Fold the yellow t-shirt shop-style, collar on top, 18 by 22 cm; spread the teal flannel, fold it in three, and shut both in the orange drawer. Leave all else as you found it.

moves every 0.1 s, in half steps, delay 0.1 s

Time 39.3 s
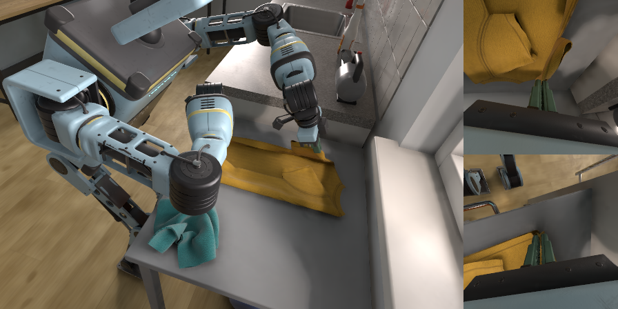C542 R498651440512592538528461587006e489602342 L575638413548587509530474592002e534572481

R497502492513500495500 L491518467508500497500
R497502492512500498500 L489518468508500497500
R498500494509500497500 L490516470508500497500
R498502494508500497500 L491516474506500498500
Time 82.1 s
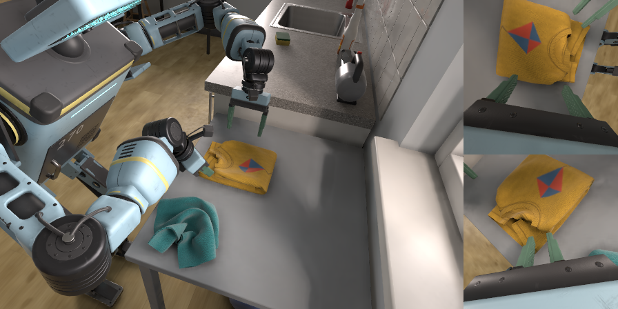C542 R493649399547582532556500417025e447606306 L520637431492597476405500531090e488572512

R510516505
R511512507
R513510508
R513506508
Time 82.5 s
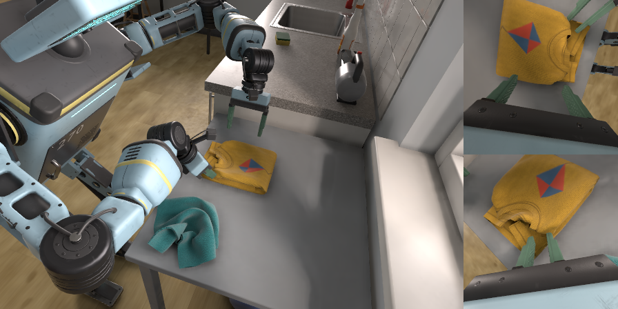C542 R495652400547582532556500417025e448608308 L520637431492597475405500531090e488572512

R513504508
R511502509
R508502504
hold
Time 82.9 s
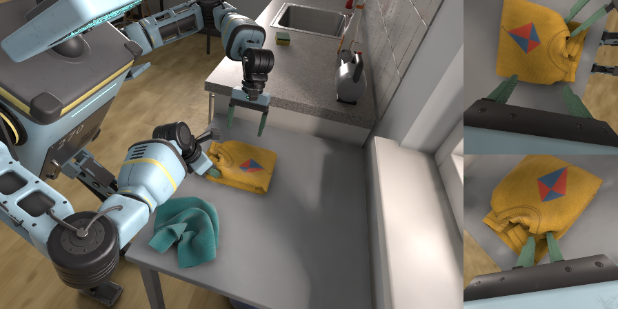C542 R498653402547582532556500417025e449609310 L520637431492597475405500531090e488572512

R500500500
R500500500500500500493
hold
hold
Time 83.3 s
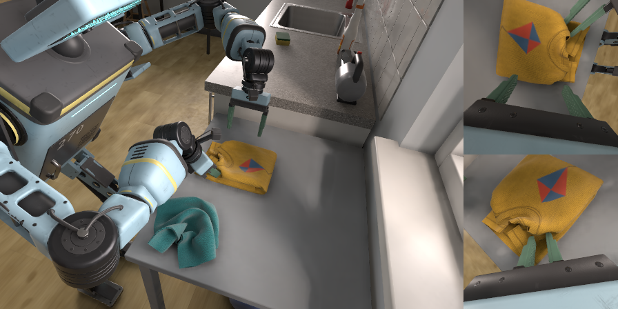C542 R498653402547582532556500417018e449609310 L520637431492597475405500531090e488572512

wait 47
R500500500500500500491
hold
hold
hold
